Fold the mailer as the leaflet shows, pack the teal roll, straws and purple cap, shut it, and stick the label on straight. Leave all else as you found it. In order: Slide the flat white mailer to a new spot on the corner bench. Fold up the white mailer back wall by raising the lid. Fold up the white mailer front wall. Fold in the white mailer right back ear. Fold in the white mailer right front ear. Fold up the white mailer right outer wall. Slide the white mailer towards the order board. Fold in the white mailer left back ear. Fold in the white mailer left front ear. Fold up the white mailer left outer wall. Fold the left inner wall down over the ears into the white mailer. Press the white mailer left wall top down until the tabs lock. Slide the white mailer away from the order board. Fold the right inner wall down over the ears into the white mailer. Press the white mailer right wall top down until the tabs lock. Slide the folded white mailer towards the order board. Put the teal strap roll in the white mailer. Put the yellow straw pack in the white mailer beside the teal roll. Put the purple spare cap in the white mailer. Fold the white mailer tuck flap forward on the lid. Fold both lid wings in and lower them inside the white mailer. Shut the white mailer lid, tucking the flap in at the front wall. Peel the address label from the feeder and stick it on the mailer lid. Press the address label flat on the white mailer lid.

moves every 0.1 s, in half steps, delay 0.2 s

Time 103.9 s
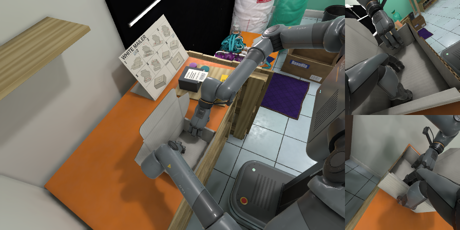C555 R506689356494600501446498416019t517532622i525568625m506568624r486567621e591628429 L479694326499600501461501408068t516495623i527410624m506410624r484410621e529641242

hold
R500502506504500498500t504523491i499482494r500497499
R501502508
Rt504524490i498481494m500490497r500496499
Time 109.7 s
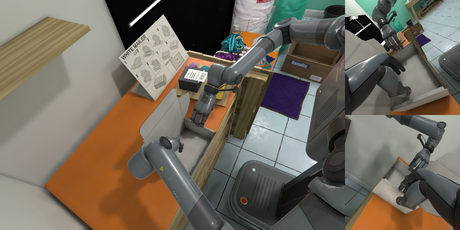C555 R509675360481596482448474418019t517529624i525565625m506565624r486565621e604626436 L478671316503600506453507412041t517482623i526425625m506425624r485424621e527634236

R505542507m500500502 L486528460505510496500t500498500
R505542507i500501500 L492524480501506497500t500497500i500502500m500501500
Rm500501504 L493512494t501485497i499508498m500504499
Lt500497500i500502500m500501500
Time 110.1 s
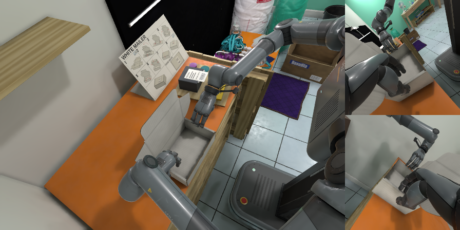C555 R509676360479596481449472419019t517529624i525565624m506565622r486565621e605627436 L476675307506599510446512417034t517479624i526429625m506428624r485428621e528633235

Lt500502501i500498501
Rm500501505
hold
Ri500501501m500501505 Li500499500
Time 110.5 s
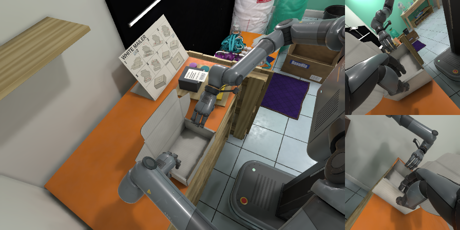C555 R509676360478596480449472419020t517529624i525565624m506565623r486565621e605627436 L476675307506599510446512417030t517476624i526430625m506430624r485428621e528634235

L491504504
Rm500502506 L489504505
hold
hold
R502546506504500490500m500503505
